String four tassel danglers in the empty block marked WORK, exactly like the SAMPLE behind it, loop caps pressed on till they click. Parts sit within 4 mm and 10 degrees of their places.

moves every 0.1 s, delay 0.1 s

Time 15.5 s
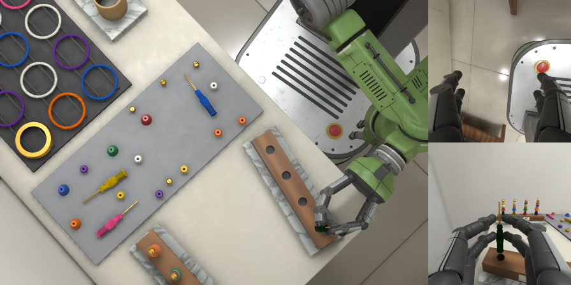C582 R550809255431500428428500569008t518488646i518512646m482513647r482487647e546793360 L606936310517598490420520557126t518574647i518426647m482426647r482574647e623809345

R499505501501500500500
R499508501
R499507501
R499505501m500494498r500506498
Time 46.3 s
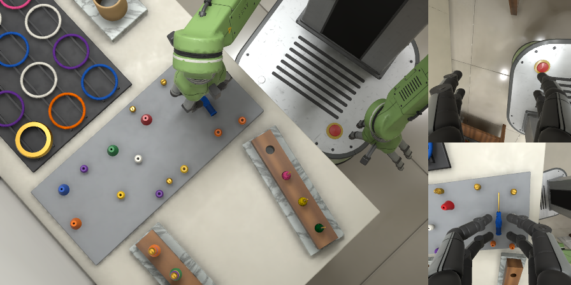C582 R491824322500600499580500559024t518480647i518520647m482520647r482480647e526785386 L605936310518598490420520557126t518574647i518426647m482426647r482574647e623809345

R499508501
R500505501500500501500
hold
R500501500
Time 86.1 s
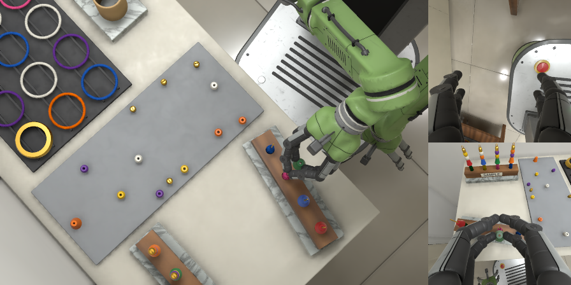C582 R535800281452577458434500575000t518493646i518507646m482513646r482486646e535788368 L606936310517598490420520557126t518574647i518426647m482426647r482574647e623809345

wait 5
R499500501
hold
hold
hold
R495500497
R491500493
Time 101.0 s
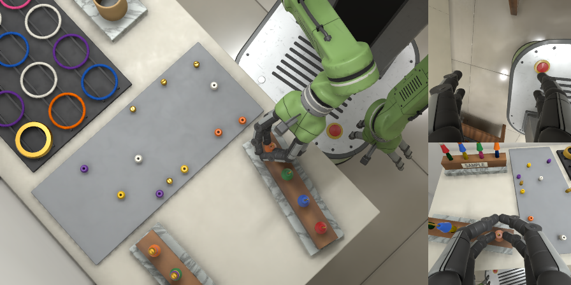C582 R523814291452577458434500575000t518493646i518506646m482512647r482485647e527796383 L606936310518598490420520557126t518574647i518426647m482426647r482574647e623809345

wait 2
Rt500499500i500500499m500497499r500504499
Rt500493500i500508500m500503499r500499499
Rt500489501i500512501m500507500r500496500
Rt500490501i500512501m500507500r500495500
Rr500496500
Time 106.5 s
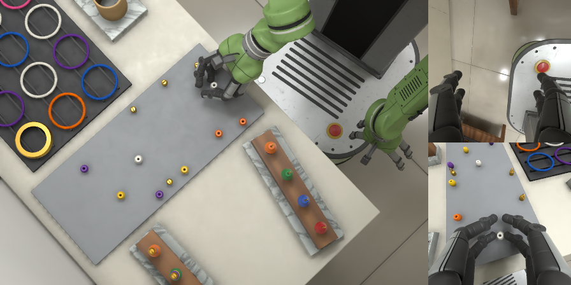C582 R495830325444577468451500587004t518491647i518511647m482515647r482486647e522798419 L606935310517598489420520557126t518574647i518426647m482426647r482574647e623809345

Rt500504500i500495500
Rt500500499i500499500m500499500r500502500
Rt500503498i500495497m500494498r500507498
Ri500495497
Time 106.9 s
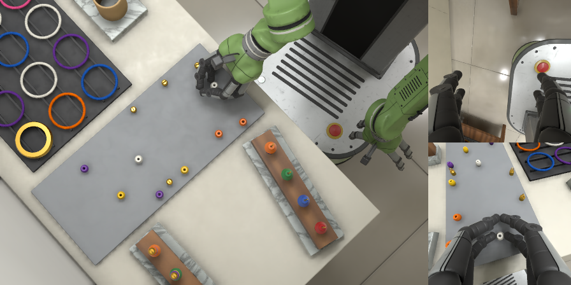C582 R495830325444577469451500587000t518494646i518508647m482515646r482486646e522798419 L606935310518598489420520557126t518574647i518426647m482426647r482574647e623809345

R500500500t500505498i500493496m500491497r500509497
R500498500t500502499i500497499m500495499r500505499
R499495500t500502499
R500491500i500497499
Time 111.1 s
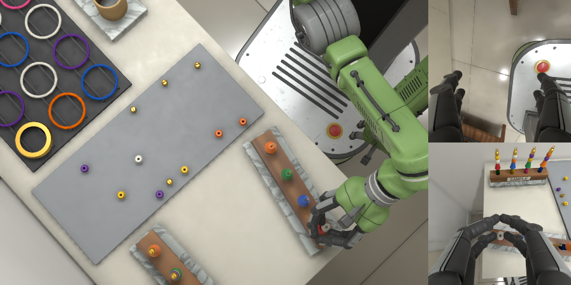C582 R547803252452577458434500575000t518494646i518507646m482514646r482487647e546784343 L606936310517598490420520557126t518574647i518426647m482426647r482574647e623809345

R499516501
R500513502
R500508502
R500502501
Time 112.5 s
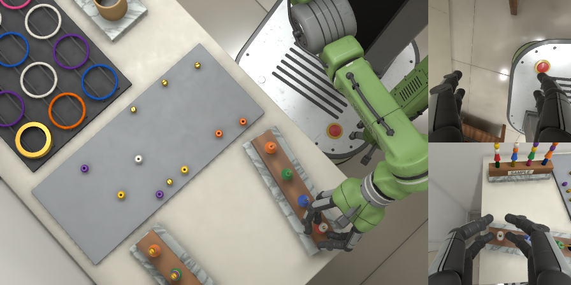C582 R547810252452577458434500575022t518481647i518519647m482519646r482481647e545787344 L606936310517598490420520557126t518574647i518426647m482426647r482574647e623809345

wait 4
R499497501
R499486501
R498475503
R492467509500501500500
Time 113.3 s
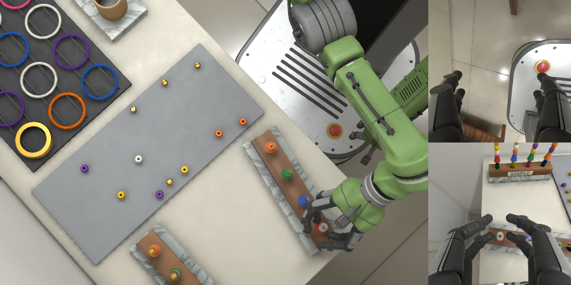C582 R547806252452577458434500575022t518481647i518519647m482519646r482481647e546784344 L606936309517598490420520557126t518574647i518426647m482426647r482574647e623809345

R482467518500502500500
R470478530500503500500
R461494539500504500500
R456507543500505500500
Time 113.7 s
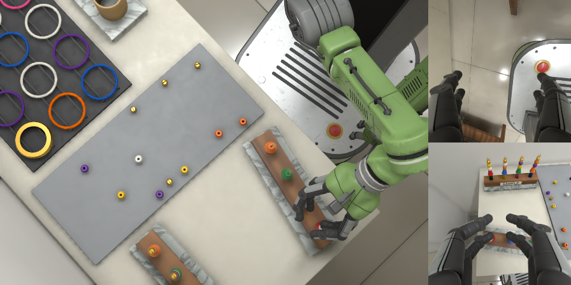C582 R538795261451577459436501577022t518481647i518519647m482519646r482481647e540785352 L606936309517598490420520557126t518574647i518426647m482426647r482574647e623809345

R455514544500505501500
R456518544501504501500
R457520544501505501500
R458522542501505500500
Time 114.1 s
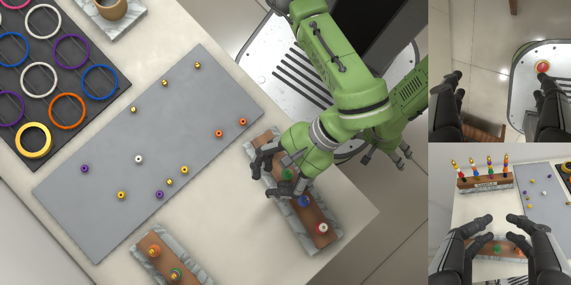C582 R519801280449577461440501580023t518481647i518519647m482519646r482481647e530793370 L606936310517598490420520557126t518574647i518426647m482426647r482574647e623809345

R460523540501504500500
R463526537500504501500
R469528531500504501500
R479528521
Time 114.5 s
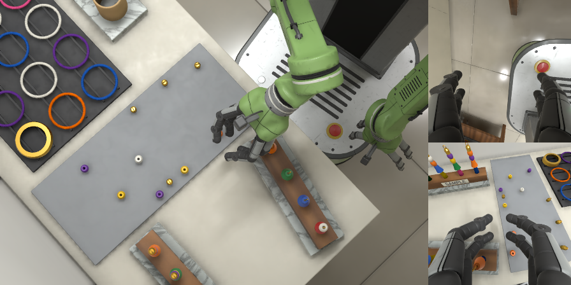C582 R502812296447577464445501584023t518481647i518519647m482519646r482481647e525798389 L606936310517598490420520557126t518574647i518426647m482426647r482574647e623809345

R489526512
R495520505
R499513501500501500500
R500508500
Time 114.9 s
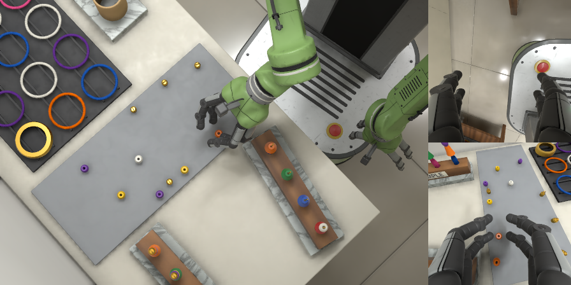C582 R497822301446577465446500584023t518481647i518519647m482519646r482481647e525800394 L606935310518598490420520557126t518574647i518426647m482426647r482574647e623809345

R500504500
hold
hold
R501509499
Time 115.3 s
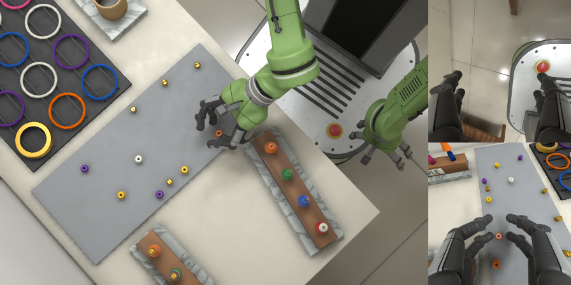C582 R497823301446577466447501585023t518481647i518519647m482519646r482481647e525801394 L606936310518598490420520557126t518574647i518426647m482426647r482574647e623809345

R502518498
R501517499
R500511500
R500505500
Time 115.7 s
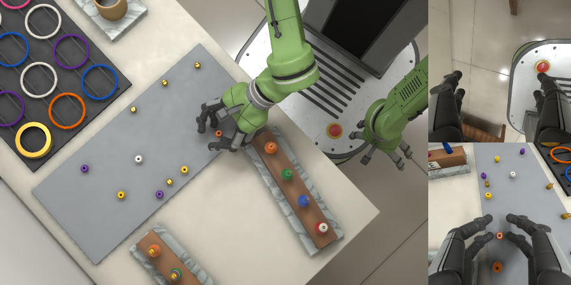C582 R498829300446577466447500585023t518481647i518519647m482519646r482481647e525802395 L606936310518598490420520557126t518574647i518426647m482426647r482574647e623809345

hold
hold
R500501500
hold
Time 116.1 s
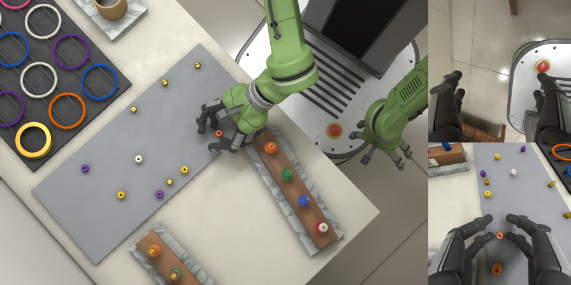C582 R498830300446577466447501585023t518481647i518519647m482519646r482481646e525802395 L606936310518598489420520557126t518574647i518426647m482426647r482574647e623809345

hold
Rt500503500i500498500m500499501r500502500
Rt500506500i500495500m500496501r500505500
Ri500495500m500496500
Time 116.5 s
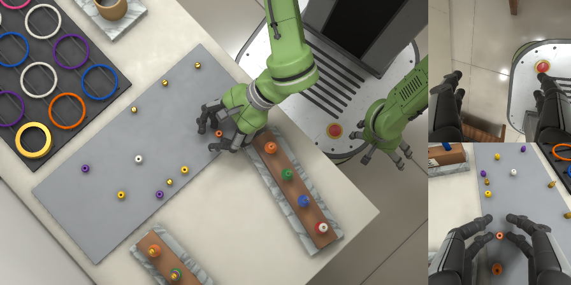C582 R498830300446577466447501585020t518482647i518518647m482519646r482481646e525802395 L606936310518598489420520557126t518574647i518426647m482426647r482574647e623809345

Rt500506500i500495500m500495500r500505500
Rt500506500i500495500m500494500r500505500
R500501500t500506500i500495500r500505500
Rt500506500i500495500m500499500r500501500
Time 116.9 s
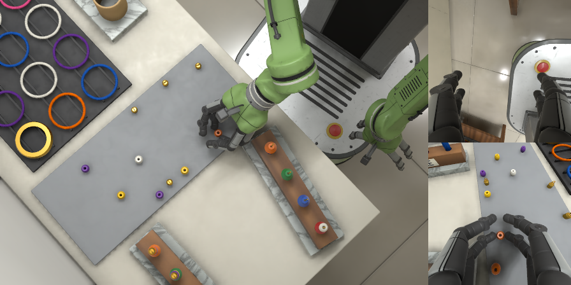C582 R498830300446577466447500585007t518490647i518513647m482516647r482486647e525802395 L606935310518598489420520557126t518574647i518426647m482426647r482574647e623809345

Rt500505500i500495500
Ri500495499r500500499
R500499500t500502499i500498499m500497499r500503499
R500497500t500505497i500494497m500492497r500508497
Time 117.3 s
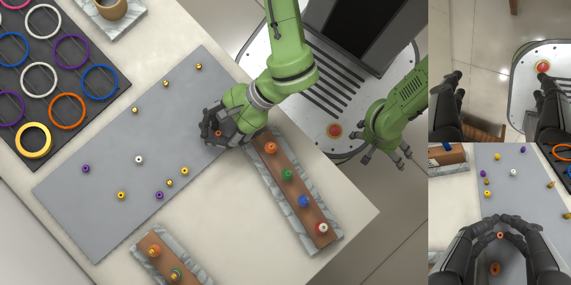C582 R498830300446577466447500585000t518495647i518508647m482515647r482486647e525802395 L606936310518598489420520557126t518574647i518426647m482426647r482574647e623809345

R500492500t500504498i500495498m500493498r500507498
R500485500i500495498
R503472498
R507459495500499500500
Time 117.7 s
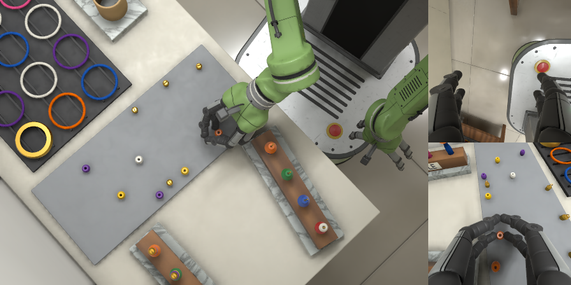C582 R498825300446577466447501585000t518496647i518508646m482514647r482487647e525801393 L606936310518598490420520557126t518574647i518426647m482426647r482574647e623809345

R515452489500498500500
R524453482501498500500
R534459475501497500500
R542467470500496500500
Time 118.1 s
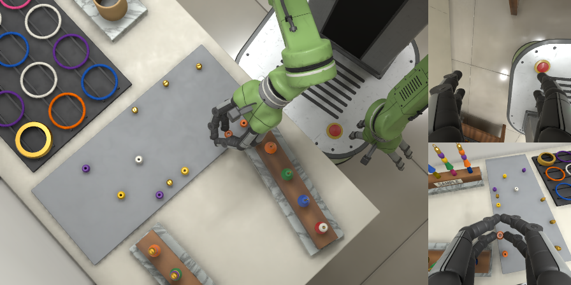C582 R506805294447577464444500583000t518496647i518508646m482514647r482487647e527794379 L606935310518598489420520557126t518574647i518426647m482426647r482574647e623809345

R546476467500495500500t500502498i500496498
R548483465500495500500
R547490466499495500500
R545495468499495500500
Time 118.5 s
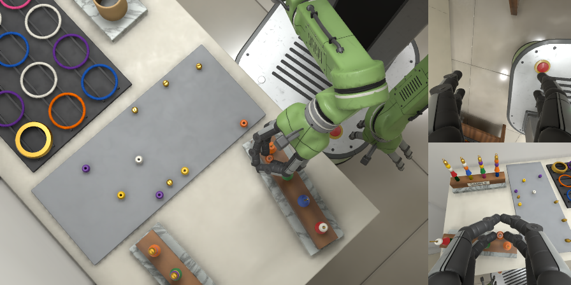C582 R526796279449577461439499579000t518495646i518508646m482514647r482487647e535787363 L606936310518598489420520557126t518574647i518426647m482426647r482574647e623809345

R536503474499495499500
R526509481499496499500
R515511489
R506511496
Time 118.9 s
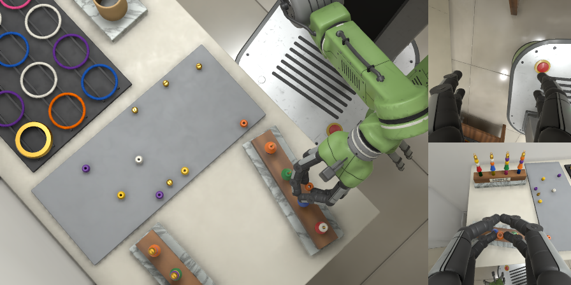C582 R541797269451577458435500576000t518495646i518508646m482514647r482487647e541786355 L606936309517598490420520557126t518574647i518426647m482426647r482574647e623809345

R501508499500499499500
R500504500
hold
R500501501
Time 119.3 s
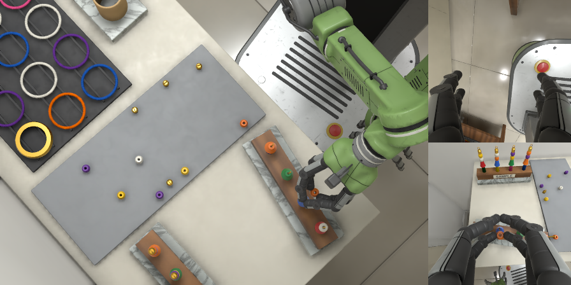C582 R542800268452577458434500575000t518495646i518508646m482514647r482487647e541787356 L606936310517598490420520557126t518574647i518426647m482426647r482574647e623809345

hold
hold
Ri500497499
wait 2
R496500498
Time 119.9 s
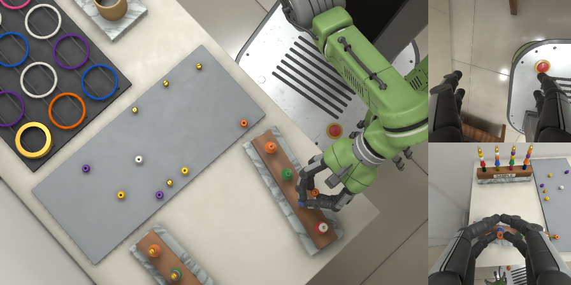C582 R542801268452577458434500575000t518495646i518508646m482514647r482487647e541787356 L606936310517598490420520557126t518574647i518426647m482426647r482574647e623809345

R493500495
R492499494
R494499496
R497501498
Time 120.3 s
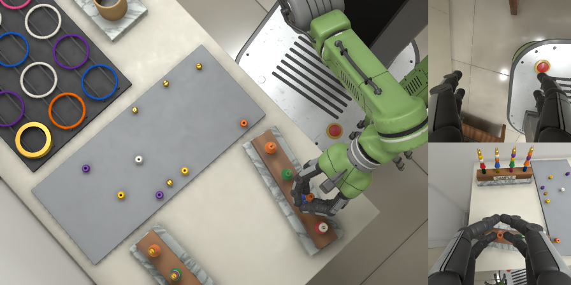C582 R539801265452577458434500575000t518495646i518508646m482514647r482487647e540787354 L606936310517598490420520557126t518574647i518426647m482426647r482574647e623809345

R499502500
R499504501t500502499
R499507501
R499512501
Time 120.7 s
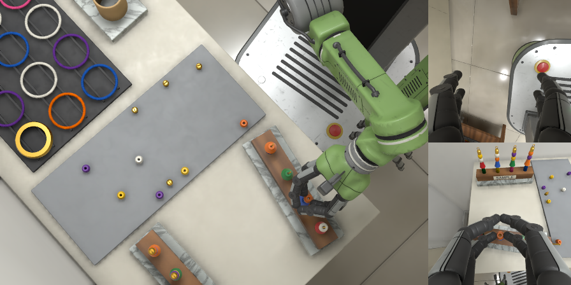C582 R539803265452577458434500575000t518495646i518508646m482514647r482487647e540788355 L606936310517598490420520557126t518574647i518426647m482426647r482574647e623809345

R500516501
R500517501
R500513501
R500507501
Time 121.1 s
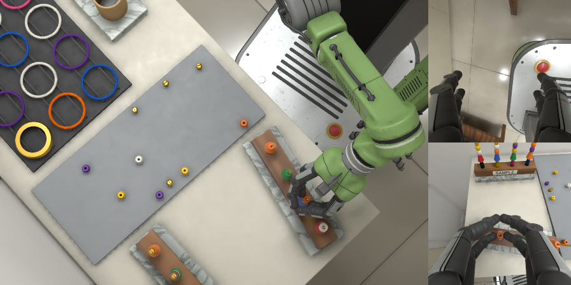C582 R539809265452577458434500575000t518495646i518508646m482514647r482487647e539791356 L606936310517598490420520557126t518574647i518426647m482426647r482574647e623809345

hold
R499500501
hold
hold
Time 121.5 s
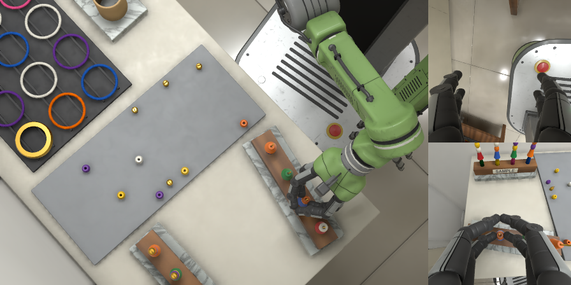C582 R539810265452577458434500575000t518495646i518508646m482514647r482487647e539791356 L606936310517598490420520557126t518574647i518426647m482426647r482574647e623809345

hold
Rt500501499i500498499m500495498r500505498
Rt500495500i500504500m500499499r500501499
Rt500488501i500510501m500503500r500496500
Rt500487501i500512501m500505500r500494500
Rm500505500r500494500
Ri500504500m500503500r500496500
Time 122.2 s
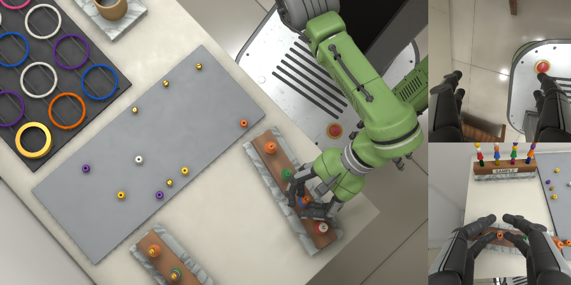C582 R539810265452577458434500575018t518483647i518517647m482517647r482483647e539791356 L606936310517598490420520557126t518574647i518426647m482426647r482574647e623809345

Rr500499500
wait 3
R500499501
hold
R500493501
R499482501
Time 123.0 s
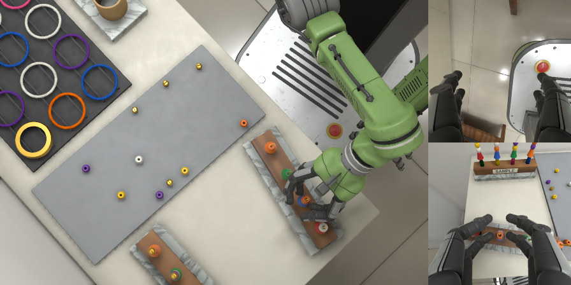C582 R539810265452577458434500575023t518481647i518519647m482519647r482481647e539791356 L606936310517598490420520557126t518574647i518426647m482426647r482574647e623809345

R491479500
R476485499500501500500
R459495497500503500500
R446504496500503500500
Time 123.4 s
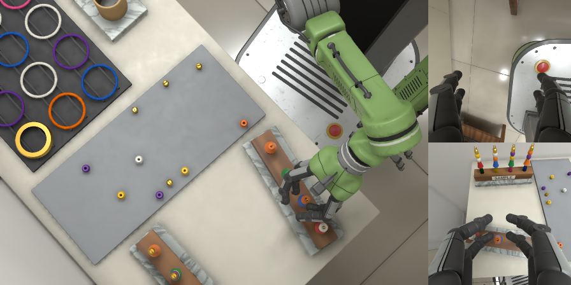C582 R532803265452577458435500576023t518481647i518519647m482519647r482481647e537789355 L606936310517598490420520557126t518574647i518426647m482426647r482574647e623809345

R438509497499504500500
R435512501500504501500
R437513508500504501500
R441515518499505500500
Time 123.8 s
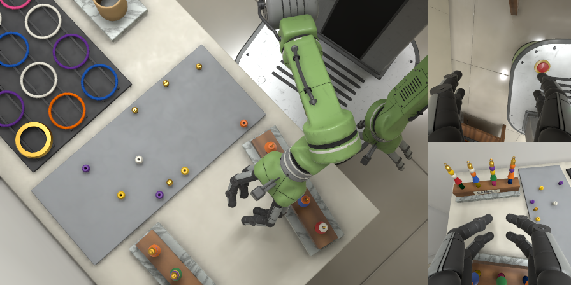C582 R506807264449577461439500579023t518481647i518519647m482519647r482481647e528793358 L606936309518598490420520557126t518574647i518426647m482426647r482574647e623809345

R448517529499506500500
R458518537500505501500
R469519535500504501500
R480520526500503501500
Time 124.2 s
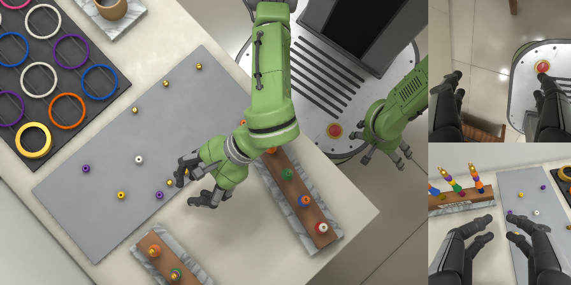C582 R485815276447577465445500584023t518481647i518519647m482519647r482481647e524798370 L606936310518598490420520557126t518574647i518426647m482426647r482574647e623809345

R489519515
R496515506500501500500
R500511501
R501506500
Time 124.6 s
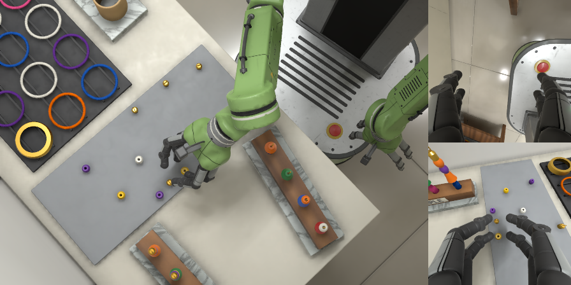C582 R480822282446577466447501585023t518481647i518519647m482519647r482481647e524800375 L606936310518598490420520557126t518574647i518426647m482426647r482574647e623809345

R500503500
hold
hold
hold
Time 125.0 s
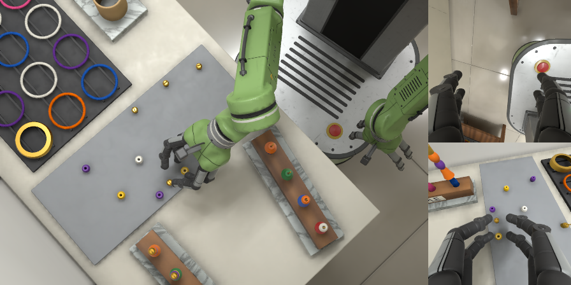C582 R480824282446577466447500585023t518481647i518519647m482519647r482481647e524800375 L606936310518598490420520557126t518574647i518426647m482426647r482574647e623809345

R501509499
R502517498
R502516498
R500510499
